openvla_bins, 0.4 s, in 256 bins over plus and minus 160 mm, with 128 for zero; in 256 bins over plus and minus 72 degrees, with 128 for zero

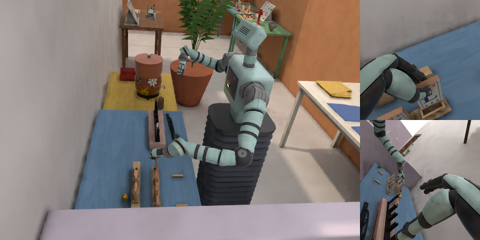R 4 -295 1872, -20 98 3, -14 0 -99, 81, tips 13 -10 103, 18 89 104, 3 90 105. L -123 189 1480, -14 42 90, 99 1 15, 6, tips 13 -28 104, 18 -47 106, 3 -47 106. Base. Camera 1113, 9 -83 -55

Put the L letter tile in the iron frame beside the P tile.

128 128 128 128 128 128 255 128 128 128 128 128 128 128 128 128 133 64 100 128 128 128 0 128 128 128 128 128 128 128 128 128 128 128 128
